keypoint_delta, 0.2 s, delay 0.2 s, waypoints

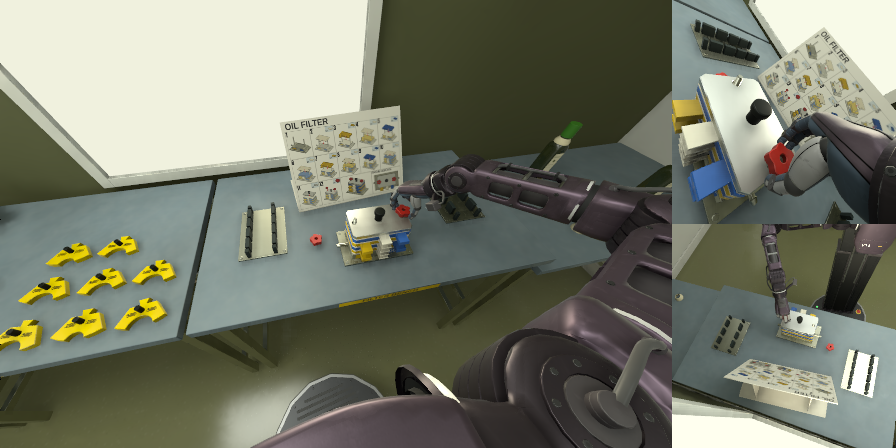R 187 459 433, 0 100 0, -66 0 75, 39, tips 12 13 104, 20 64 105, 5 64 105, -8 35 54, -18 33 49. Base. Head -20 50. Camera 601, 0 77 64, 100 0 0

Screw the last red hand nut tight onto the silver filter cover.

R501500500507500492491500510t501494500i500506500m500506500r500500500l501500500 B500500500 E503500
